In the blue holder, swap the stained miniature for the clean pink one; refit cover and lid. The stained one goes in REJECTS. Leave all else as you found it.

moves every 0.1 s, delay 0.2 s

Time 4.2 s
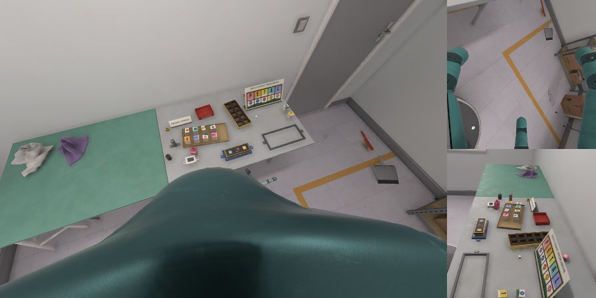C564 R552697294570562534564466431148t500416653i573542653m427542653e473637223

hold
R501500505t500506500i495497500m505497500
R502499514t500512500i490494500m510494500
R504499527499500501500i490494500m510494500
R504498539498501502500t500509500i491495500m509495500
R502497548498502503500t500506500i491495500m509495500
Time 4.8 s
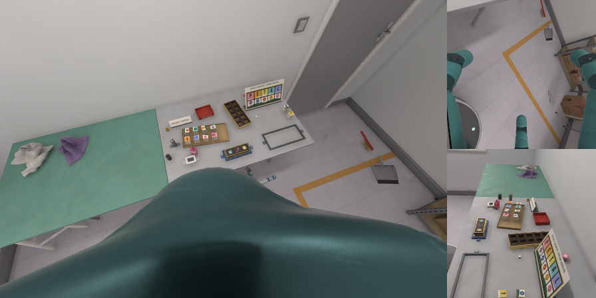C564 R553696298570562534564466431135t500424653i566538653m434538653e476637223

R497496555498502504500t500505500i491495500m509495500
R490496557497502505500t500505500i491495500m509495500
R482496555497502505500t500507500i491495500m509495500
R472496550497502505500t500508500i490495500m510495500
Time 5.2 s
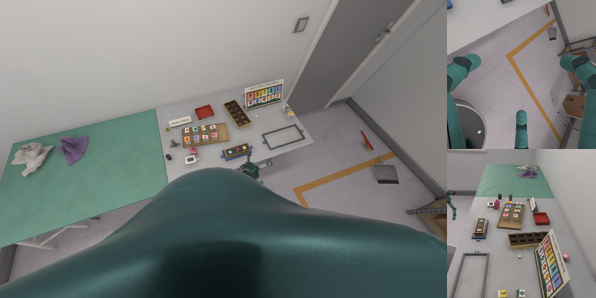C564 R553695318568566530564466431113t500433653i555532653m445532653e491642229

R464496544497502505500t500508500i497498500m504498500
R457496536497502505500t500508500i496498500m504498500
R452496529498502505500t500508500m502499500
R451496521498501504500t500498500i496498500m504498500
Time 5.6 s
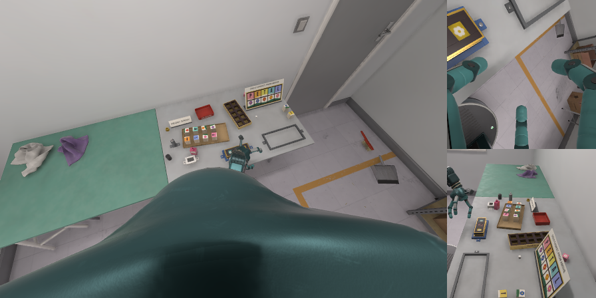C564 R538694340565572524564466430093t500443653i547527653m453527653e500644248

R454497514498501504500t500502500i490494499m510494499
R461497509498501503500i499499500m501500500
R468498506499501502500t500504500
R476499503t500501500i502501500m498501500
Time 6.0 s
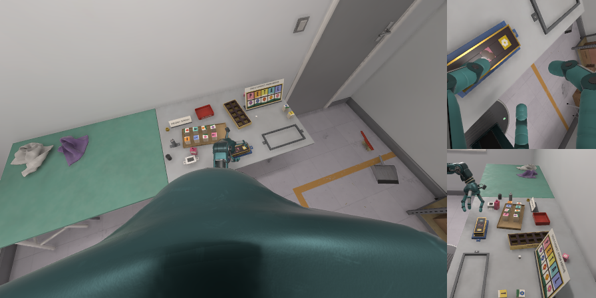C564 R521692346562576521564467430083t500445653i541524653m459523652e500643254

R483499502500500501500t500502500i502501500m498501500
R490500501
hold
hold
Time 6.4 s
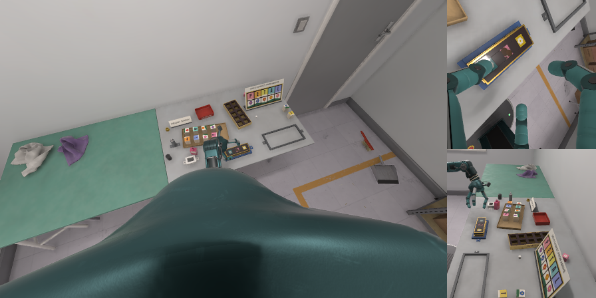C564 R511692347561577520564468430084t500448653i543525653m457525653e498642258

hold
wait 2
R500499500
hold
Re500505500
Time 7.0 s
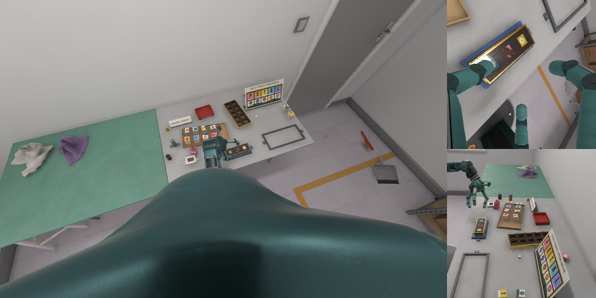C564 R511692347561577520564468430084t500449653i543525653m456525653e498642258

Re500509500
Re500511500
Re500511501
Re500512501
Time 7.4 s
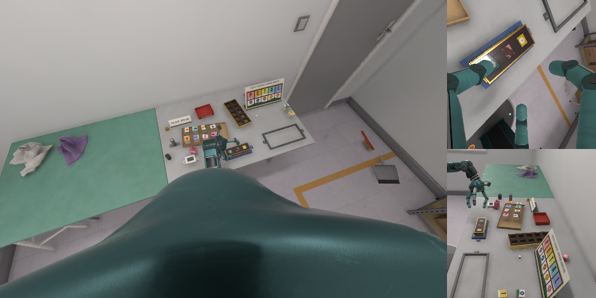C564 R511689347561577520564468430084t500449653i543525653m456525653e498642258

R500499500e500514502
Re500516502
Re500517503
Re500518504
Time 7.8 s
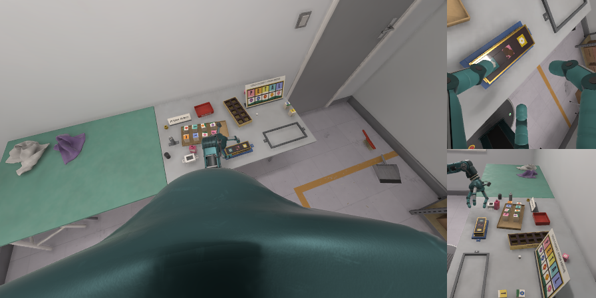C564 R511683347561577520564468430084t500449653i543525653m456525653e497642258

Re499519505
Re499520505
Re499520506
Re499520507
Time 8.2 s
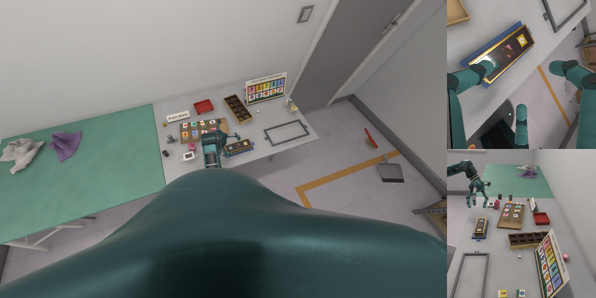C564 R511675347561577520564468430084t500449653i543525653m456525653e497642260

Re499520508
Re499520508
Re499520509
Re499520510
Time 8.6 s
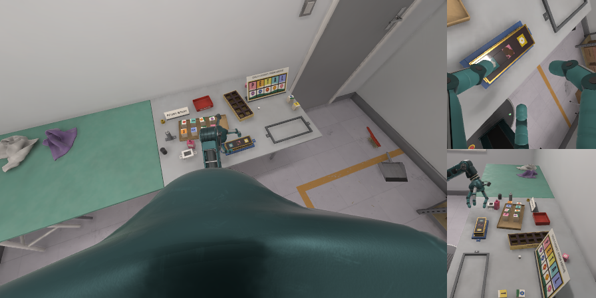C564 R511666347561577520564468430084t500449653i543525653m456525653e497642263

Re498520511
Re498519512
Re498519512
Re498518512
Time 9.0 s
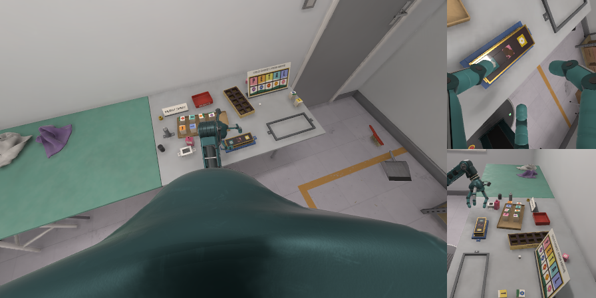C564 R511658347561577520564468430084t500449653i543525653m456525653e496640266

Re498517513
Re498517513
Re498517514
Re498517514
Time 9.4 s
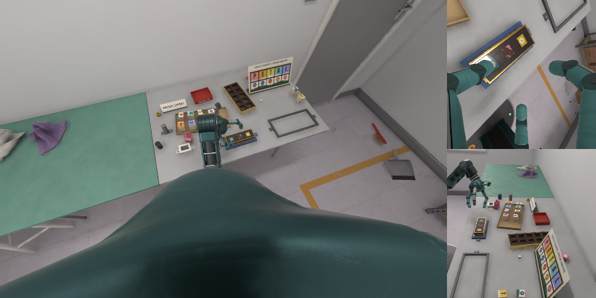C564 R511649347561577521564468430084t500449653i543525653m456525653e496638270

Re498516515
R500500500e498515515
R500501500e498513513
Re499510511
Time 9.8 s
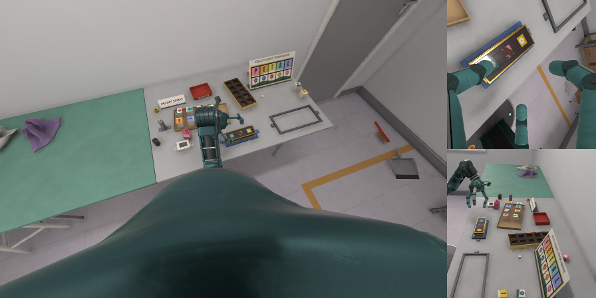C564 R511640347561577521564468430084t500449653i543525653m456525653e495636276

Re499508509
Re499506507
Re499505506
hold
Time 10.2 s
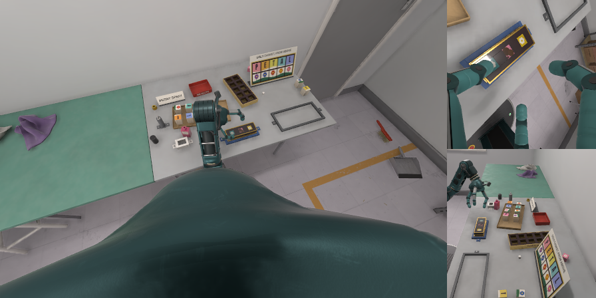C564 R511634347561577520564468430084t500449653i543525653m456525653e494635281

hold
Re500502502
hold
hold
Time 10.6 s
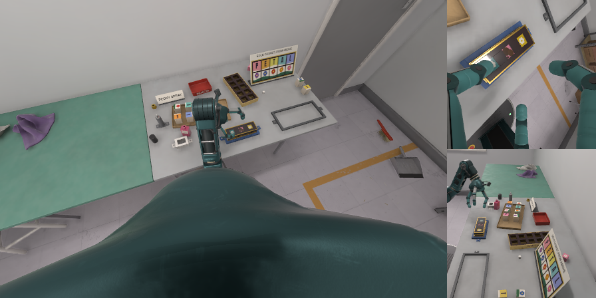C564 R511632347561577520564468430084t500449653i543525653m456525653e494634283

hold
hold
R504508504
R509515509
R515524514500499500500
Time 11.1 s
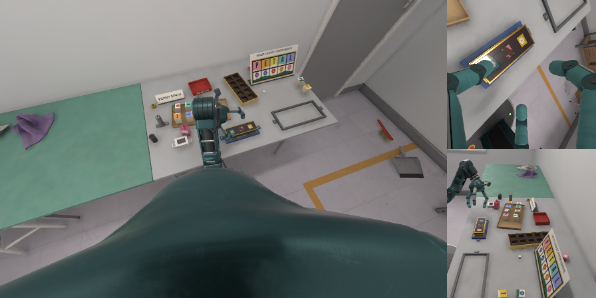C564 R511632347561577520564468430084t500449653i543525653m456525653e494634283

R518527517
R518527517
R514523514501499500500
R510517510
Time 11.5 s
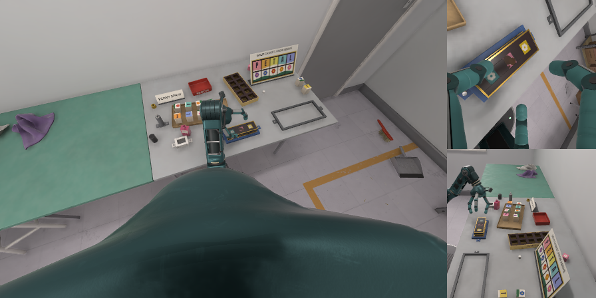C564 R516640352561577520564468431084t500449653i543525653m456525653e497636280

R507511507
R504506503
R501502501
hold
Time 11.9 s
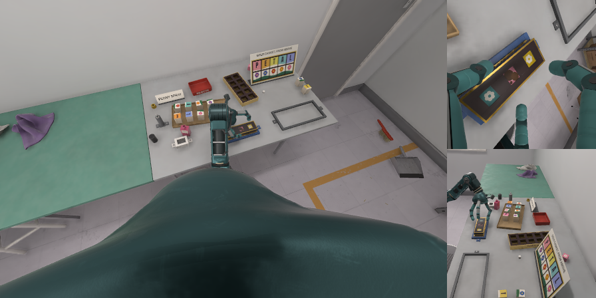C564 R521647357561577521565468431084t500449653i543525653m456525653e499636279

hold
R504505503500499500500t500503500i498499500m502499500
R509510505t500503499i497498499m503498499
R511513505t500507499i491495499m509495499
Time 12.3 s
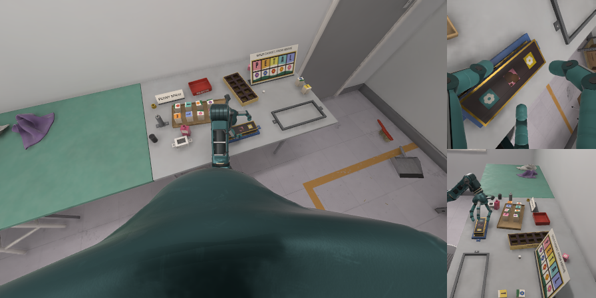C564 R522649358561577522565468431084t500449653i543525653m457525653e499636279

R510511504t500501500i499499500m501499500
R507509502t500500501
R504505501t500499500
R502502501
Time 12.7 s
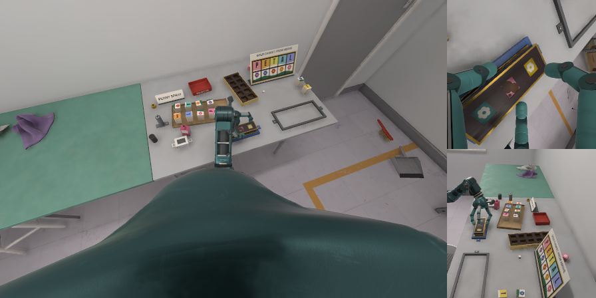C564 R526653359560577522565468431076t500453653i539523652m460523652e501637278

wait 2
R500500500
hold
R500501499
R501501499
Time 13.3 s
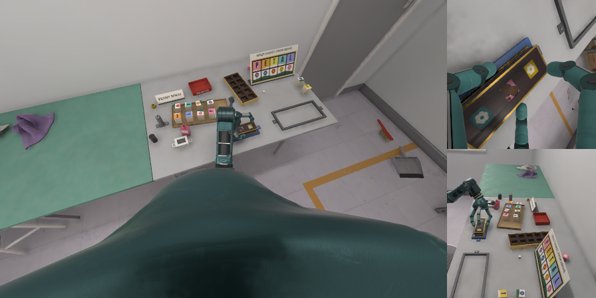C564 R526654360560577522565468431077t500453652i541524653m459524653e501637278

hold
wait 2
Rt500505500i495497500m505497500
Rt500511500i490494500m510494500
Rt500512500i490494500m510494500
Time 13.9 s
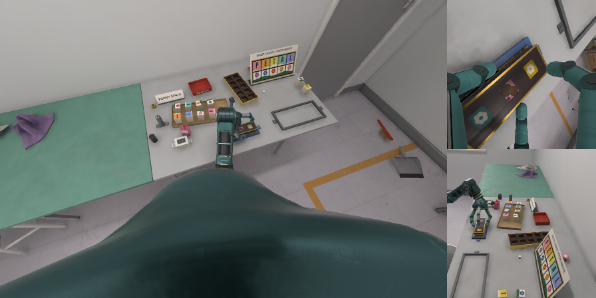C564 R527654359560577522565468431077t500453652i541524653m459524653e501637277

Rt500502500i497498499m503498499
Rt500504499i494497498m507496498
Rt500508498i490494497m513493496
Rt500511497i489493496m514492496
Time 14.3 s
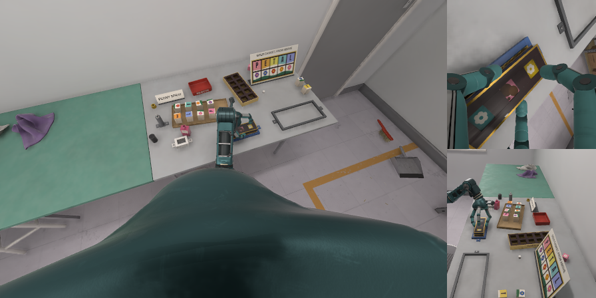C564 R527654359560577522565468431062t500460653i532519652m465520653e501637277

R500498500500500499500t500513497i490494497m515491496
R499497500500500497500t500514497
R499496500501500497500
R500497500501500497500
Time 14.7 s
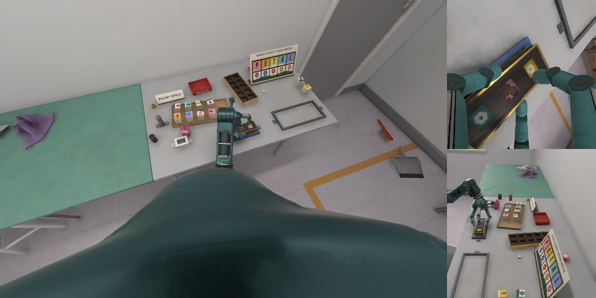C564 R527654359561576522565467431051t500461652i521512648m467519652e501637277

R500497499501500497500
R499497499
R499497500501501498500
R500497500
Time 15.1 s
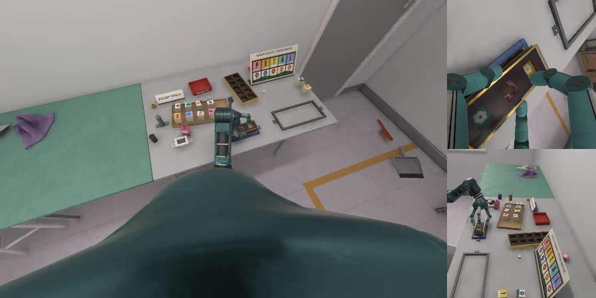C564 R526652359564573523564466431049t500462652i519511648m466520652e500637277

R500497500501500498500
R500497500
R500497500
R500497500
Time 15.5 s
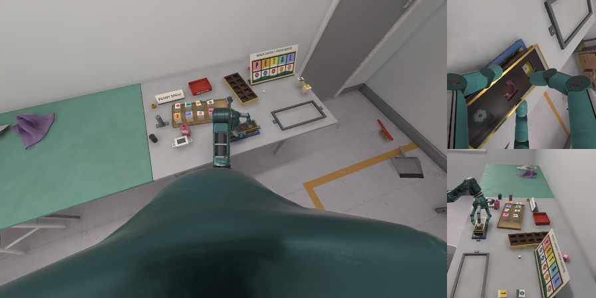C564 R526651359566571524563465430049t500462652i519511648m466520652e500637276

hold
hold
hold
hold
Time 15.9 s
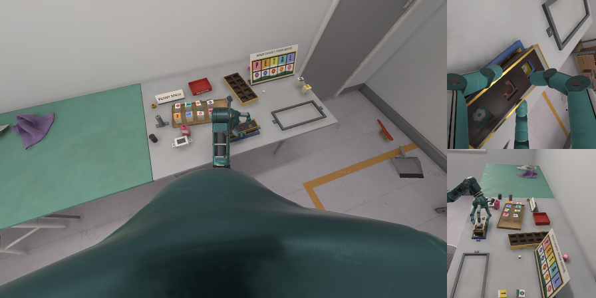C564 R526650359566571524562465430049t500462652i519511648m466520652e499637277

hold
R500501499
hold
R500502499
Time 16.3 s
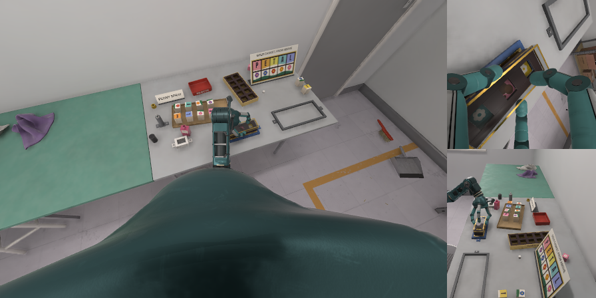C564 R526650359566571524562465430049t500462652i519511648m466520652e499637277

hold
R501502500
R502500501
hold
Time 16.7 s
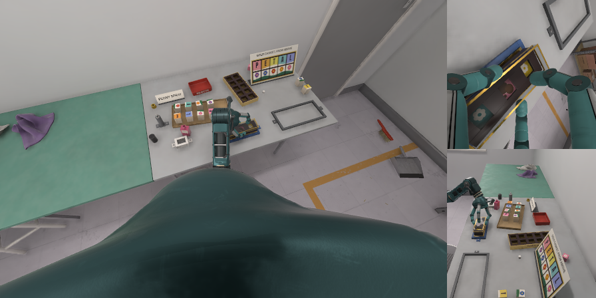C564 R526651359566571524562465430049t500462652i519511648m466520652e499637276

R501498500
R500498500
R500498500
hold
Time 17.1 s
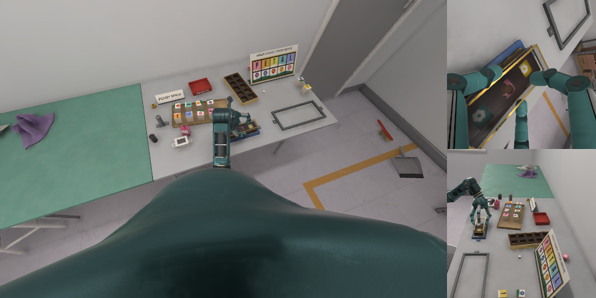C564 R527651359566571524563465430049t500462652i519511648m466520652e500637277

hold
hold
R498500499
R495500498499500501500
R492499497499500503500
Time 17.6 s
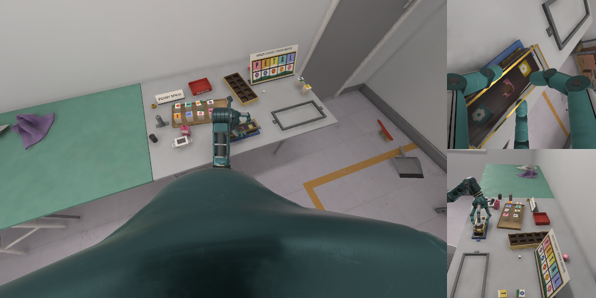C564 R527650359566571524563465430049t500462652i519511648m466520652e500637277

R489498497499500503500
R486497496499500503500
R483496494
R482495494500500500500
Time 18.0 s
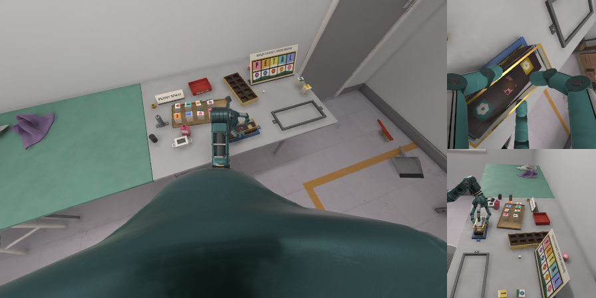C564 R523650358564573523564466431049t500462652i519511648m466520652e498637277

R482495493500500498500
R485494495501500498500
R489494496
R494496498
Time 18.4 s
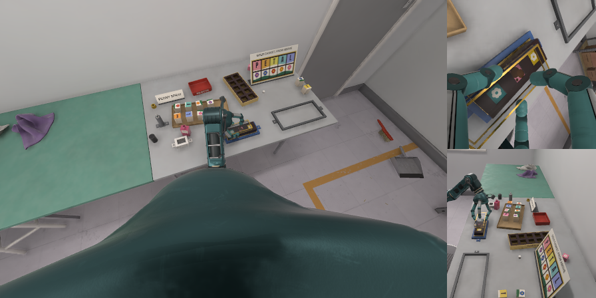C564 R516648355565573523563466431049t500462652i519511648m466520652e496637276

R498498499
hold
hold
R505500506
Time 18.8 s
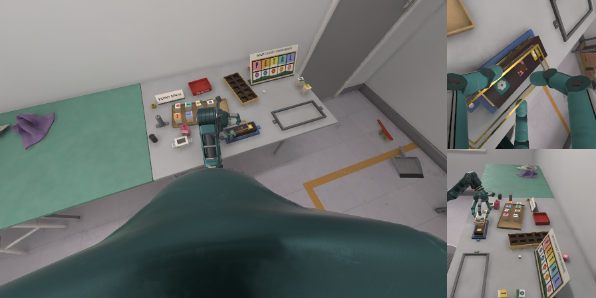C564 R514646355565573523563466431049t500462652i519511648m466520652e495637276

R511500513
R519500522
R525500528499500501500
R531500534499500502500
R535499538499499503500
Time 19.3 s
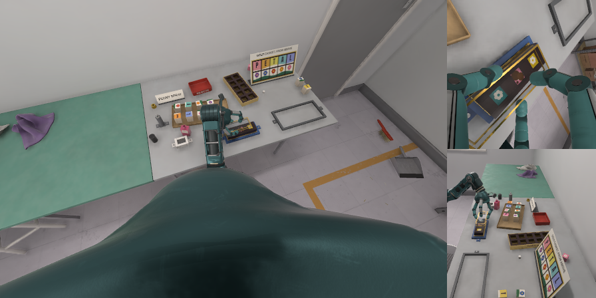C564 R519647361565573523563465431049t500462652i519511648m466520652e498635282

R536500540
R535500539500499502500m516492496
R531503535499499502500m516492496
R528507531m516492496
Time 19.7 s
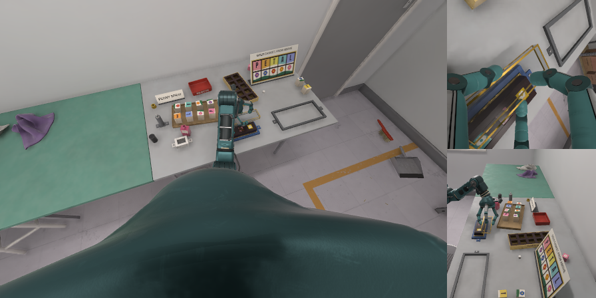C564 R531647375563575522564466431049t500462652i519511648m466520652e503629292

R521514525500500501500m517492495
R515519518m517492495
R508521509500499501500m517492495
R502521503m517492495
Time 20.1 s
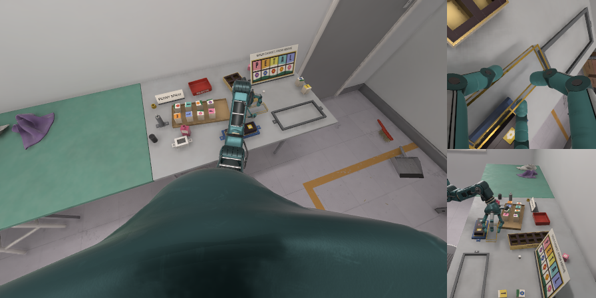C564 R543651388561577521565467432049t500462652i519511648m466520653e510620302

R499517500m517492495
R499512500m517492495
R500507500m517492495
R500505500m517492495
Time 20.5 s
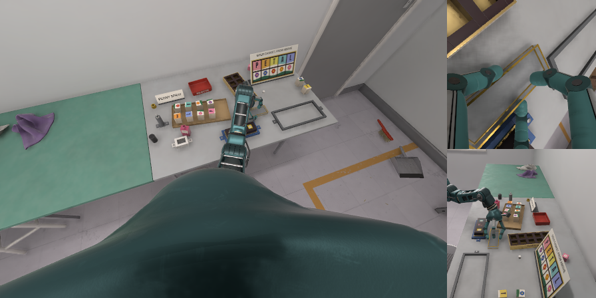C564 R545658390560577521566467433049t500462652i519511648m466520653e510620302

Rm517492495
Rm517492495
Rm517492495
Rm517492495
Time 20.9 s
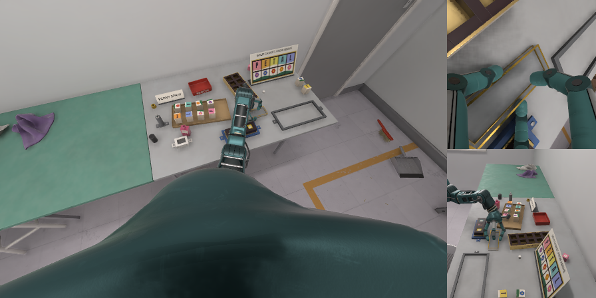C564 R545660390560577522566467433049t500462652i519511648m466520653e510621302

Rt500509498m513494497
Rt500503499m504498499
R501500500t500499500m499500500
Rt500499500i501501500
Rt500498500i502501500m499501500
Rt500498500i503502500m498501500
Rt500494500i508505502m495503500
Rt500490500i517510503m491505500
R500499500t500493500i517510504m490506500
